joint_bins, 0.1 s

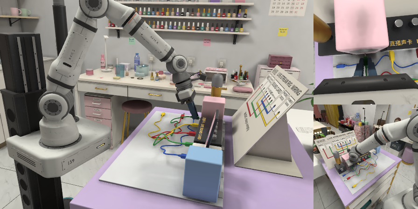R joints -40 19 112 -20 29 39, 505 330 57, 39 11 -91, 29 -96 0, 11. Torso joints 396. Camera 857 -530 412, -50 80 -32, 84 54 3

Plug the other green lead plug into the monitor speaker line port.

128 128 128 128 128 128 0 128
